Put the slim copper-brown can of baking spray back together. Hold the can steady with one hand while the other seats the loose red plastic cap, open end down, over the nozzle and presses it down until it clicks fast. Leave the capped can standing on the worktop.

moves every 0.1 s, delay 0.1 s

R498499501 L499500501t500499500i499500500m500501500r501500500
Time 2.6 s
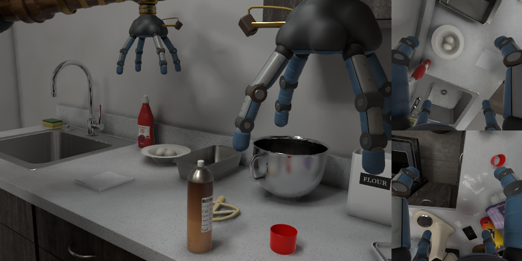C513 R541529374502600503597498524195t500390679i609500679m500609679r391500679e466474300 L459520582503600499551498414195t500610679i610500679m500390679r390500679e478460482

R499499503t500506500i494500500m500494500r506500500 L502500498499500499500t500494500i494500500m500506500r506500500
R499501506501501499500t500512500i489500500m500489500r511500500 L507501492497500498500t500488500i488500500m500512500r512500500
R499503512501502498500t500511500i489500500m500489500r511500500 L515502484494499497500t500489500i488500500m500512500r512500500
R500505519502503498500t500508500i489500500m500489500r511500500 L524503476491499496500t500492500i489500500m500511500r511500500e494478491
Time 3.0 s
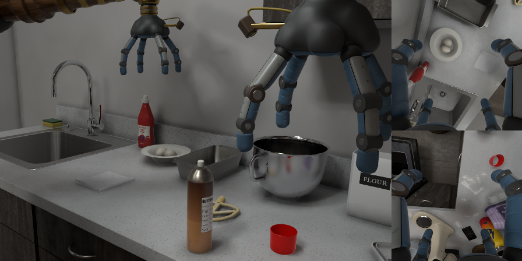C513 R541529376502600504597497522181t500400679i601500679m500601679r399500679e466475300 L462520579505600496551494414181t500600679i600500679m500400679r400500679e477460481

R500506526503504497500t500505500i489500500m500489500r511500500 L531505470489499495500t500495500i489500500m500511500r511500500e491467489
R500508530504505496500t500505500i489500500m500489500r511500500 L533504467488498494500t500495500i489500500m500511500r511500500e493477490
R500509532504505496500t500506500i489500500m500489500r511500500 L533504467487498494500t500494500i489500500m500511500r511500500e496489493
R501510534504505496500t500507500i489500500m500489500r511500500 L533505467487498493500t500493500i489500500m500511500r511500500e497493495
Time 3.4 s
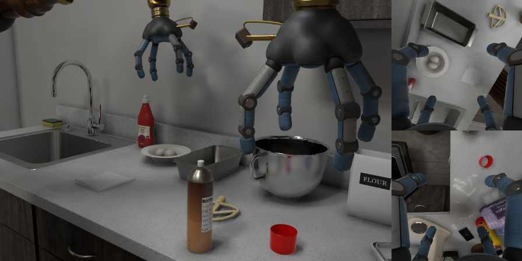C513 R542533388507599508598492515160t500408679i587500679m500587679r413500679e469478303 L476522565512597480552476418159t500592679i587500679m500413679r413500679e475450476

R501511534504505495500t500508500i489500500m500489500r511500500 L534506467487498493500t500492500i489500500m500512500r511500500e497493495
R500512533505505495500t500508500i489500500m500489500r511500500 L534505467487498493500t500491500i488500500m500512500r512500500e497493496
R500514531505505495500t500509500i489500500m500489500r511500500 L533505467487498493500t500491500i488500500m500512500r512500500e498495497
R500515529505505495500t500509500i489500500m500489500r511500500 L533505466487499493500t500491500i488500500m500512500r512500500e498495497
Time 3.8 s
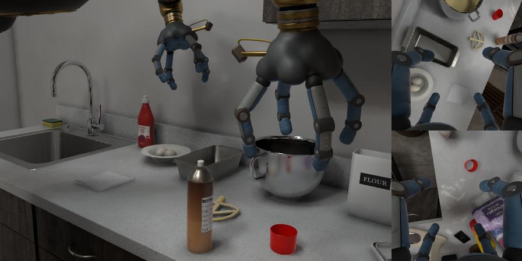C513 R543539402514598513599485507137t500418679i574500679m500574679r426500679e473483308 L492524549522590462552457426135t500582679i573500679m500427679r427500679e473446473

R499517528505505496500t500509500i488500500m500488500r512500500 L533505466487499493500t500491500i488500500m500512500r512500500e498495498
R499518526504505496500t500509500i488500500m500488500r512500500 L533505467487498493500t500491500i488500500m500512500r512500500e499497499
R500518522504505496500t500510500i488500500m500488500r512500500 L534505467487498493500t500489500i488500500m500512500r512500500e500500499
R499518520504504496500t500511500i487500500m500487500r513500500 L534505467488498493500t500488500i488500500m500512500r512500500
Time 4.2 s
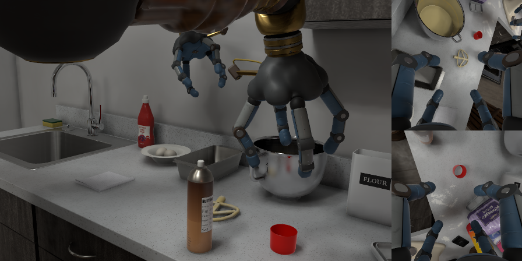C513 R544546414521596518598479498111t500429679i560500679m500560679r440500679e475489312 L508526533530579446548439437109t500570679i559500679m500442679r441500679e472444472

R499518517504504496500t500512500i494500500m500494500r506500500 L533505467488498493500t500488500i494500500m500506500r506500500e500500501
R499518516503504496500t500512500i494500500m500494500r506500500 L533505466487498493500t500487500i495500500m500505500r505500500e501501503
R499518514503504496500t500513500 L533506467487497493500t500492500i499500500m500501500r501500500e502503503
R499520514503504497500t500504499i492500498m500492498r508500498 L534506467487497493500t500493498i487500497m500513497r513500497e502504503
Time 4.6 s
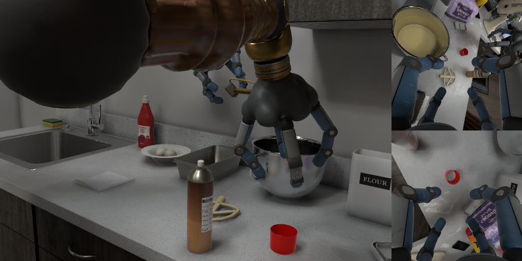C513 R545555422528594521596474490086t500444679i550500679m500550679r450500679e476497315 L524528517538564434544424452084t500554679i550500679m500451679r450500679e471443471

R499521512503504497500t500511496i480500494m500480494r520500494 L534506467488498493500t500497500i499500500m500501500r501500500e503507504
R499521512503503497500t500504499i497500499m500497499r503500499 L534506467488498493500t500494499i493500498m500506498r506500498e504509504
R499521511503503497500t500502501i506500502m500506502r494500502 L534506467487497494500t500498501i505500501m500495501r495500501e504510504
R498521512503504496500i511500503m500511503r489500503 L533506467487497494500e505518500
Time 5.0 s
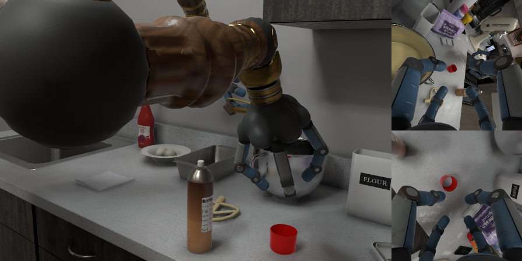C513 R545565427533592523594470484066t500454677i539500677m500539677r461500677e475504317 L540530501545547424537413468072t500548678i543500678m500457678r456500678e472445471

R498521511503504496500 L532506468488497493500
R499521511503504497500e497518506 L531506469489497493500
R499518509503503497500e498515506 L525505476491498495500
R499515508502502497500 L515504485494498497500
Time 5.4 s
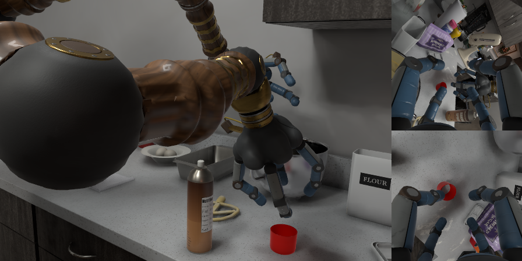C513 R545574432539589525591467476076t500452679i548500679m500548679r452500679e474513319 L555532486550529419530406485076t500548679i548500679m500453679r452500679e474451471

R498511506502502498500 L507502494497498498500
R498506505
hold
R499500501
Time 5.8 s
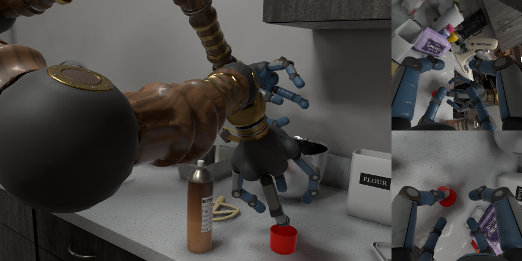C513 R546579434541587526590466474076t500452679i548500679m500548679r452500679e473517320 L559533483552525418529405490076t500548679i548500679m500452679r452500679e474453471

R499500501 L499499501
hold
hold
hold
hold
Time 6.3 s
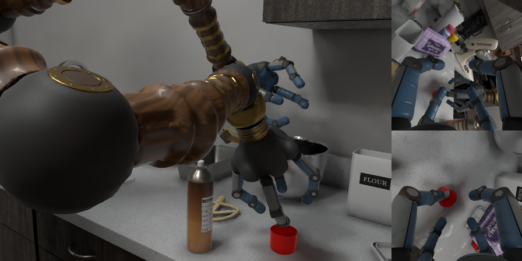C513 R546579434541587526590465474076t500452679i548500679m500548679r452500679e473518320 L559533483552525418529405490076t500548679i548500679m500452679r452500679e474453471

R497498501 L497499502
hold
hold
hold
R500505501500501500500
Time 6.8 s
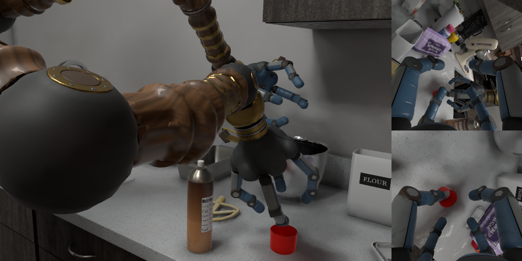C513 R545579434541587526590465474076t500452679i548500679m500548679r452500679e473518320 L558533483552525418529405490076t500548679i548500679m500452679r452500679e474453471

R502511501 L498499501
R503519502e499509506
R503524501500500499500e498510506
R502525501e497512505
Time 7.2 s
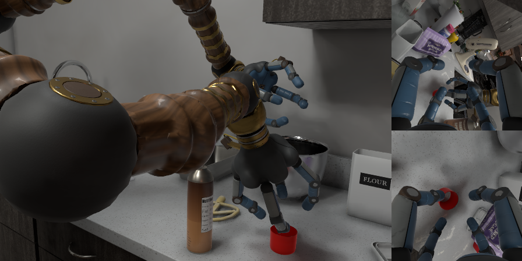C513 R546584434541587526590466473076t500452679i548500679m500548679r452500679e472520321 L558533483552525418529405489076t500548679i548500679m500452679r452500679e474453471

R500523501e497513506
R500519501e498511505
R498516500t500503500i497500500m500497500r503500500
R498511500t500505500i495500500m500495500r505500500
